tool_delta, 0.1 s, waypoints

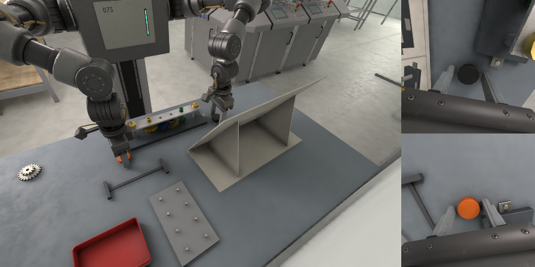R -224 537 401, 0 100 0, -52 0 86, 56. L 102 529 620, -1 100 0, -51 -1 86, 56. Base. Camera 1401, 5 71 70, 100 -6 0

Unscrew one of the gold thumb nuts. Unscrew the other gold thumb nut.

R499501457500500501500 L501501456501499499500 B501500501
